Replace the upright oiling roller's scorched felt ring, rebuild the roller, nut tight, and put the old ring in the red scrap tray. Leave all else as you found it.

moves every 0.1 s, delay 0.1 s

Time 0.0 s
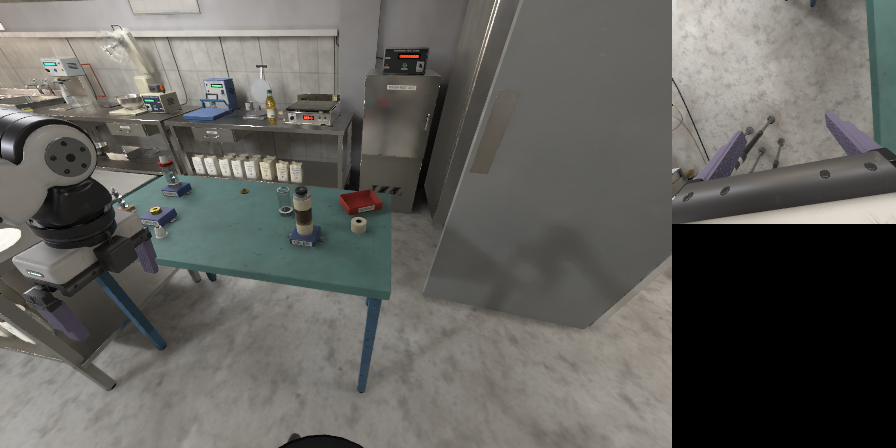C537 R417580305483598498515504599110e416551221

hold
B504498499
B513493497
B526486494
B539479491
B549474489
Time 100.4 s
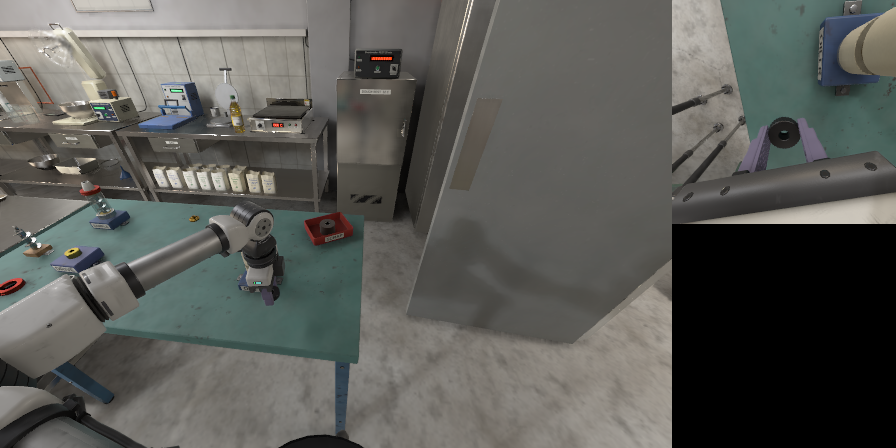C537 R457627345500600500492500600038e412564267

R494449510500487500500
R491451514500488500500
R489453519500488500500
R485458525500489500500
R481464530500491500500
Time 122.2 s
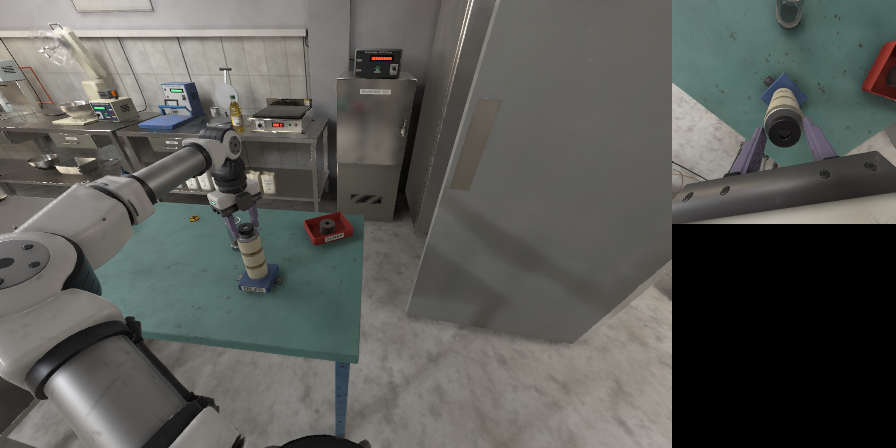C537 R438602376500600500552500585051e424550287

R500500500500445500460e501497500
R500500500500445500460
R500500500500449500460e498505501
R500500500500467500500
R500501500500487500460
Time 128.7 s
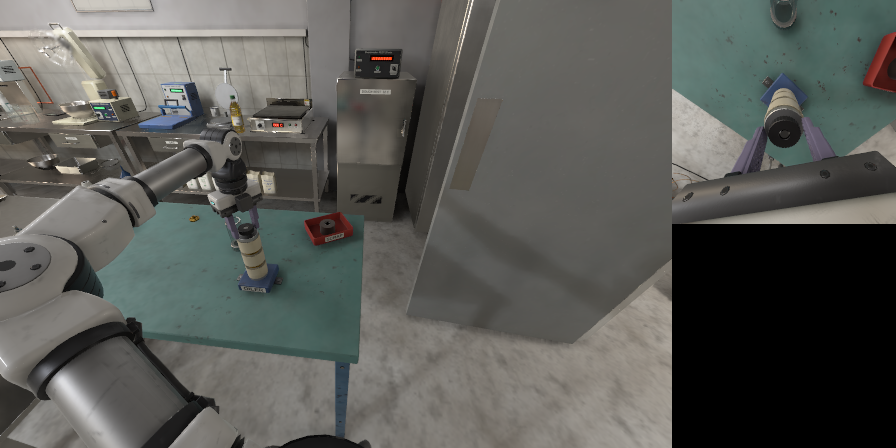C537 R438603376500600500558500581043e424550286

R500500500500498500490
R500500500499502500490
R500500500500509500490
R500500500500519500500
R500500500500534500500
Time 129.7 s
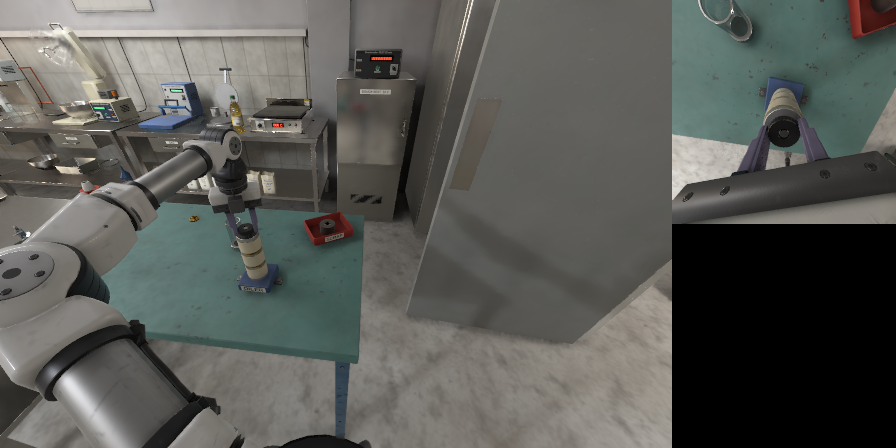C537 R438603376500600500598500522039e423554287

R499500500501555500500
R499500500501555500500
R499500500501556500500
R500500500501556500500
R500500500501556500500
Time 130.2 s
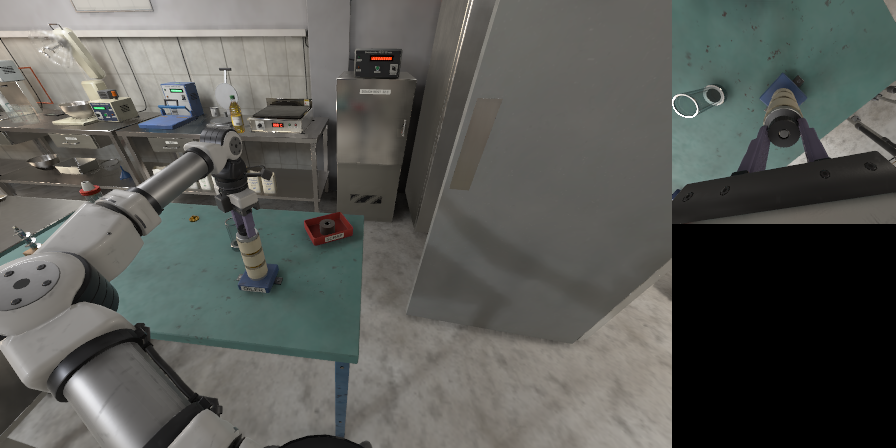C537 R438603376500600499571499430039e422558288

R499500500501552499500
R499500500501534499500
R499500500501514499500
hold
hold
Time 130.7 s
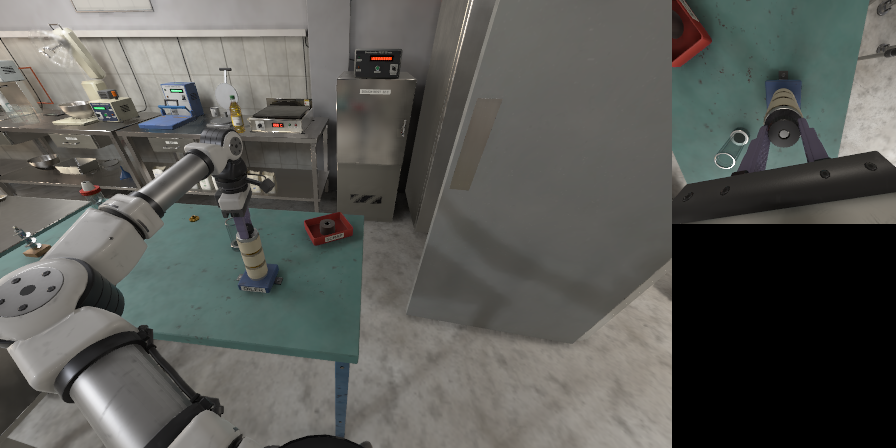C537 R438603376500600499511499401039e421561289

R499500500501517500500
R499500500501530500500
R499500500501525500500
hold
hold
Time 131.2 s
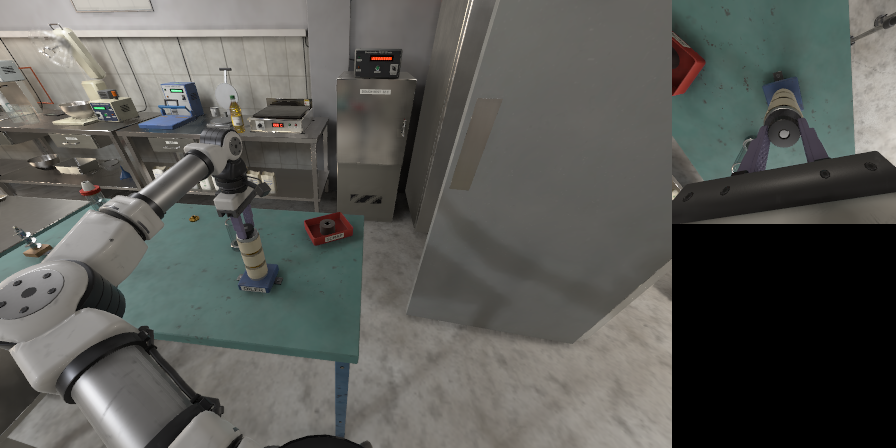C537 R438603376500600499486499401039e421562289

hold
R499500500501524500500
R499500500501542500500
R500500500501535500500
hold
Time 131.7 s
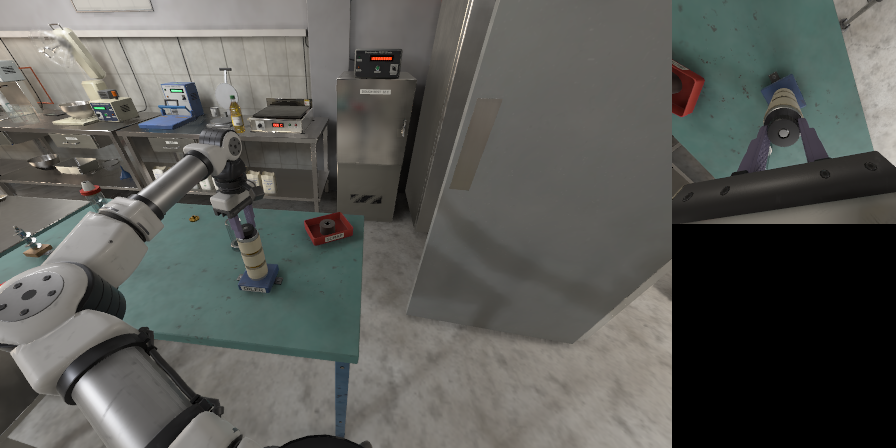C537 R437603376500600500459500409039e421563289

R501500499500505500490
R501500499500503500490
R501500498500503500490
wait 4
R501500498500524500500
R501500498500542500500e500494496
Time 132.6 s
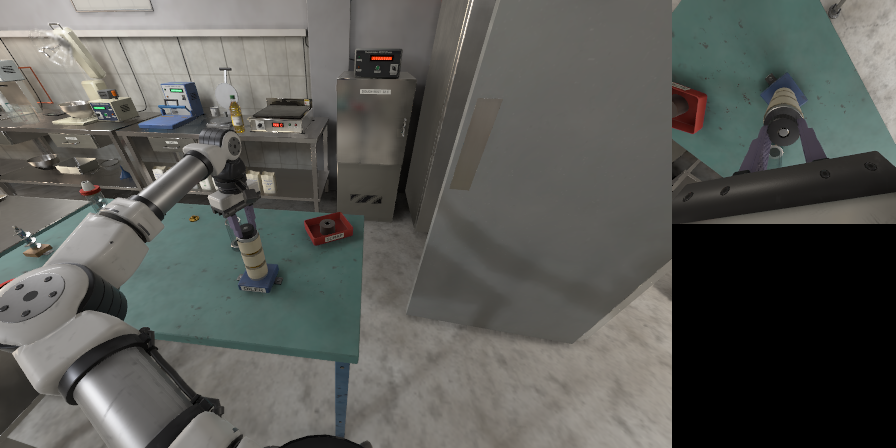C537 R437603376500600500449500414037e421563289

R501500498500535500500
R501500498500517500500
hold
hold
R501500498500504500523
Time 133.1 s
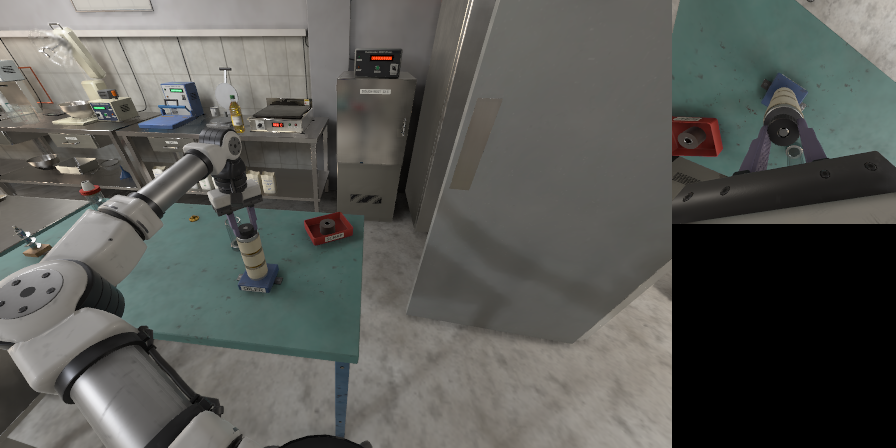C537 R437603376500600500423500437037e421561289

R501500498500500500500
hold
hold
hold
R500500500
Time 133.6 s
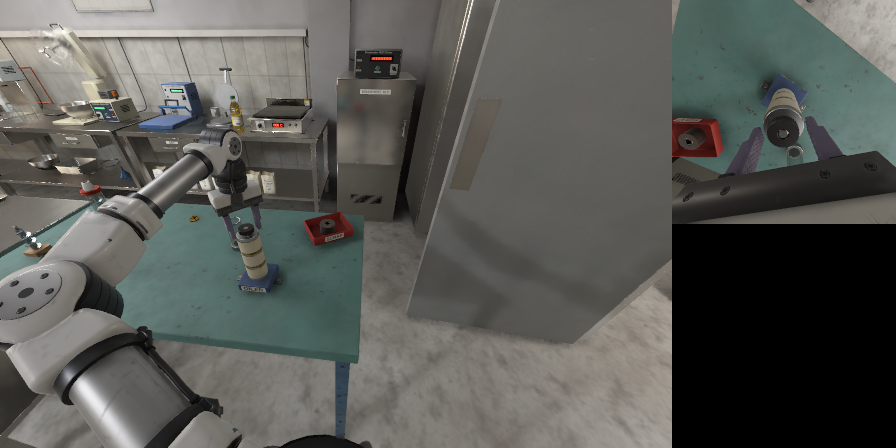C537 R438603376500600500422500437060e421561289

hold
R500499500
R500494500
R500488500
R501476499
R502466496502500501500
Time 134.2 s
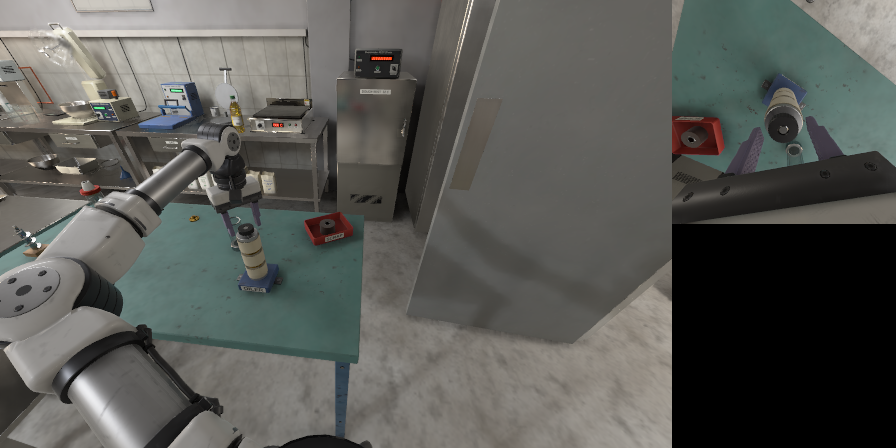C537 R438600376500600500422500437060e422560289

R506464487507500503500
R509468477511500505500
R512475471514500506500
R513482470515500506500
R511489473513500506500
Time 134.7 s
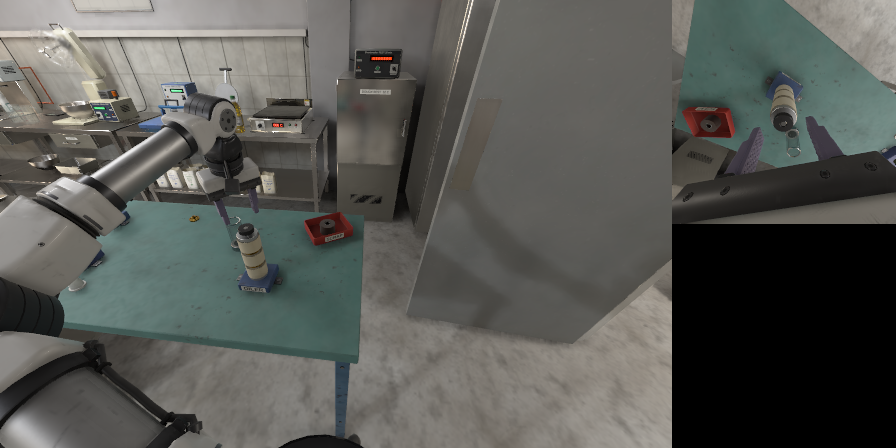C537 R443583365491598519422506437060e417551272

R509491478510500505500
R507494485507500503500
R504496491505500501500
hold
R500500499500500500500
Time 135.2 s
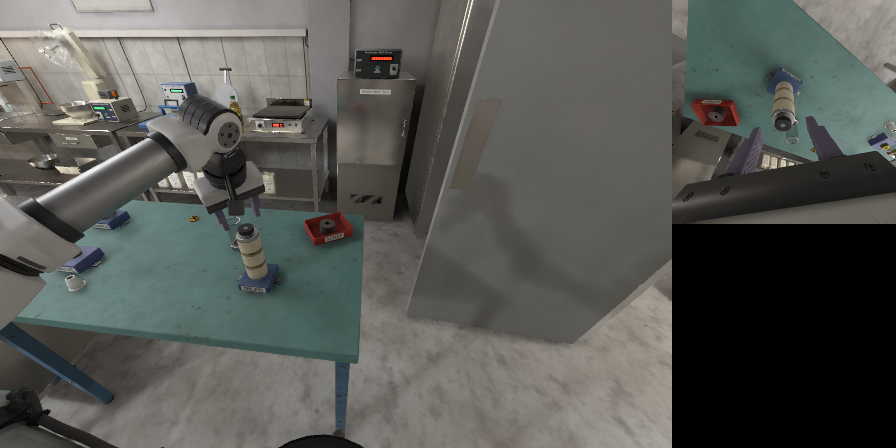C537 R446580358486594532422509438060e415551262

hold
hold
hold
hold
hold
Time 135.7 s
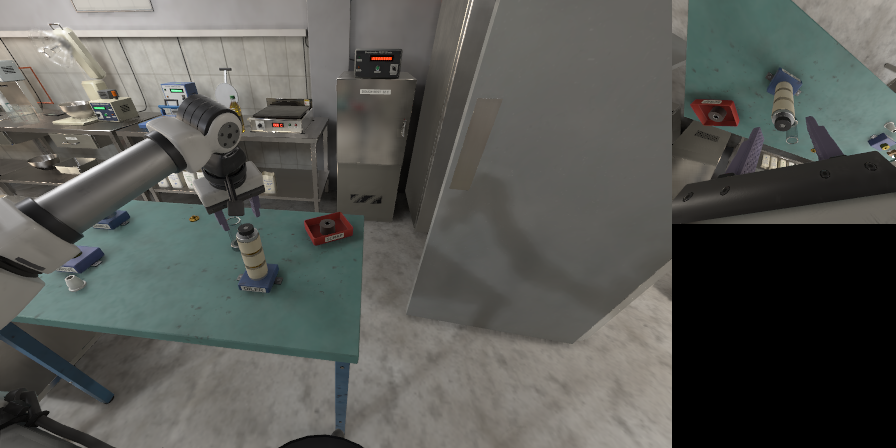C537 R446580358486594531422509438060e415550262

hold
hold
hold
hold
hold
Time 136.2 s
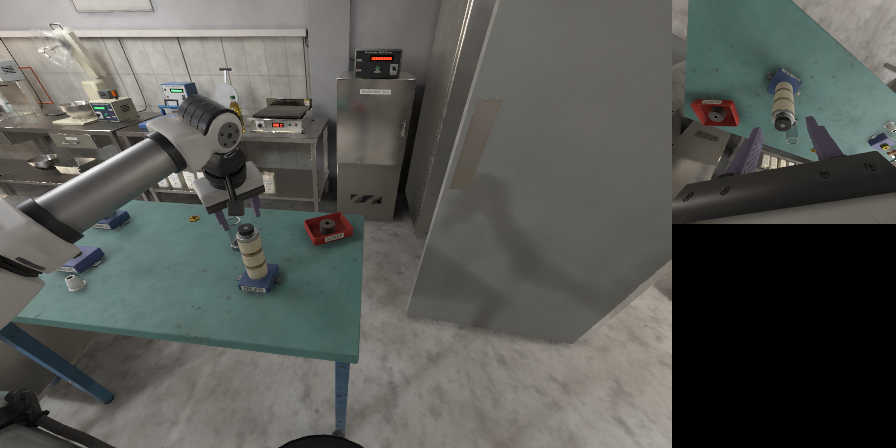C537 R446580358486594531422509438060e415550262

done
